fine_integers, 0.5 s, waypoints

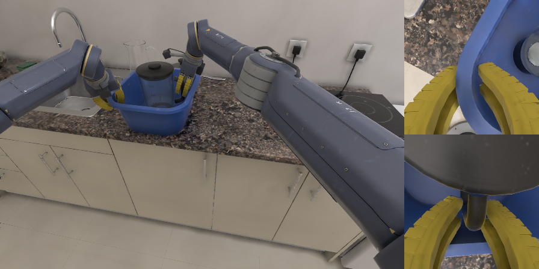R 884 -89 136, 26 26 -93, 89 -43 14, 26. L 851 179 124, 46 -4 -88, 22 -96 16, 17. Camera 125 -16 547, 74 -15 -65, -19 -98 1
88376,-8858,13608,-25312,-16429,-5636,2617,85135,17919,12365,29226,3938,7120,1697

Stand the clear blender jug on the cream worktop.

88371,-8908,13620,-25314,-16427,-5637,49,85158,17925,12474,29356,3997,7117,0
